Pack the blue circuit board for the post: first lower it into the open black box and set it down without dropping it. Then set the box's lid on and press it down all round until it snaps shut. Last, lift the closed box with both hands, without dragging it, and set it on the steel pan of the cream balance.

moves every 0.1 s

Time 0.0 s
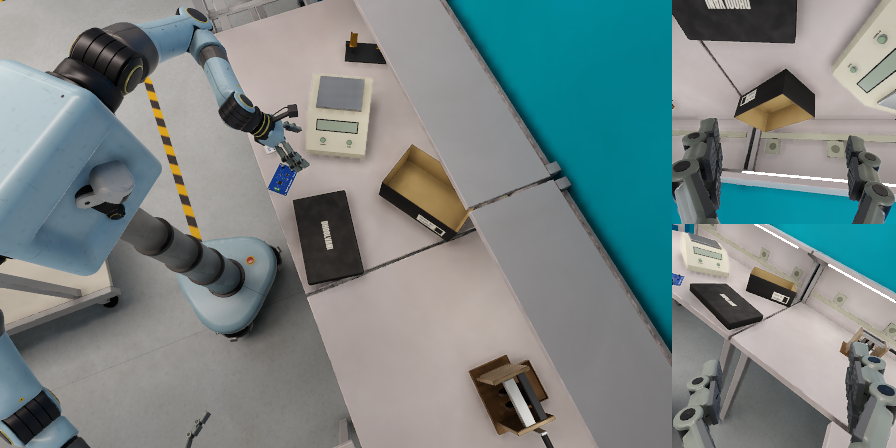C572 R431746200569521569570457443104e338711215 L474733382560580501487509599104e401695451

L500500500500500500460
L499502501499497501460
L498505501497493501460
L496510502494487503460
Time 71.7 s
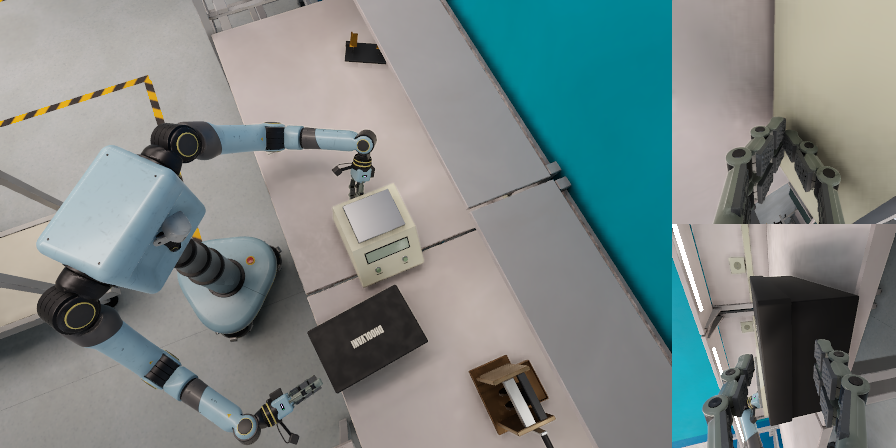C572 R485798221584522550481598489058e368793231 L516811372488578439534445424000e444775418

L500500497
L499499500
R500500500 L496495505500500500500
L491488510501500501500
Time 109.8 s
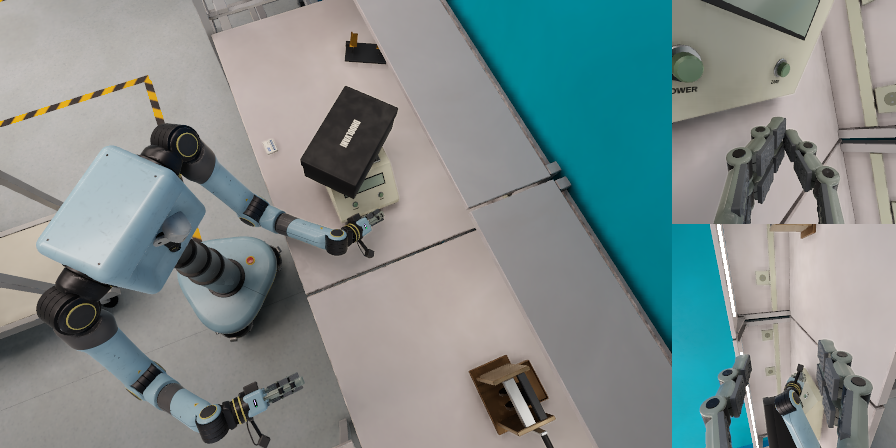C572 R474763226589523539479597491063e359791224 L536808357568548555558419499000e428794358

L486534493493504493500
L492518501497502496500
L496508504
hold
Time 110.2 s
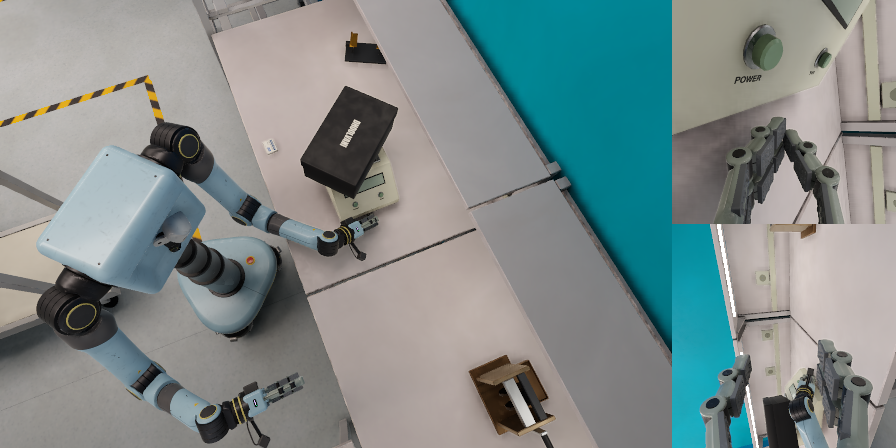C572 R474763226589523539479597491063e359791224 L533815357572547551554416501000e420798360

L500500502
hold
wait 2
L499500501
L499500502
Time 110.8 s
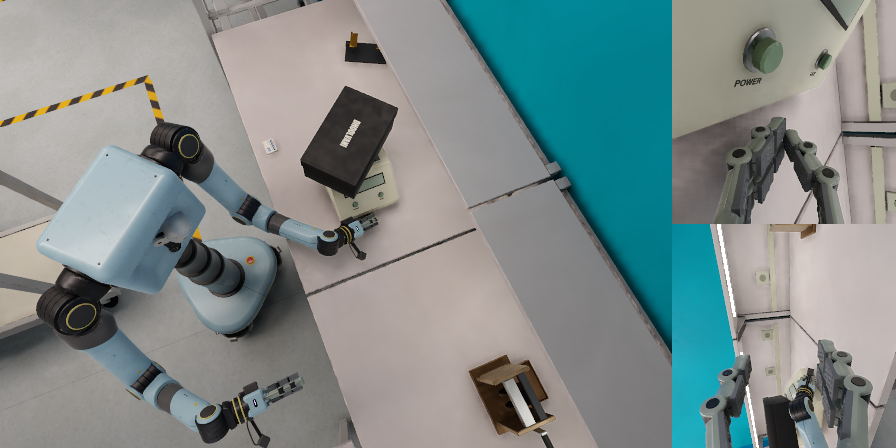C572 R474763226589523539479597491063e359791224 L533815357572547551554416501000e420798360

L498500504
L497499506
L496499507
L496500507
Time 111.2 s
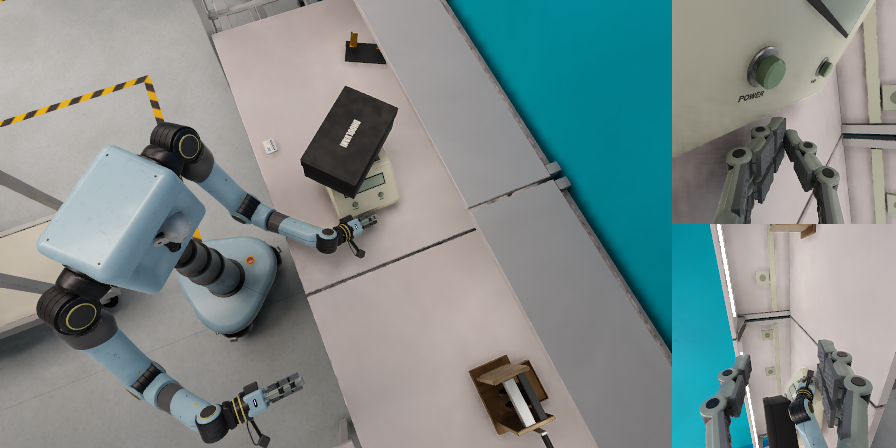C572 R474763226589523539479597491063e359791224 L532815359572547551554416501000e419799362

L495500506500499500500
L493499506500498500500
L491499507500497500500
L489499510
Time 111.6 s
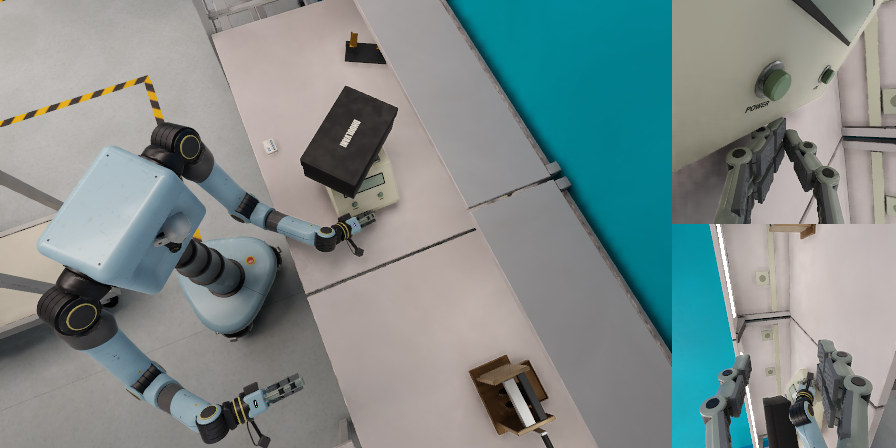C572 R475763225589523539479597491063e358791224 L531815360572547552554416502000e418800363

L489500512501497500500
L490500513501497500500
L491500512501496500500
R499499500 L490500511
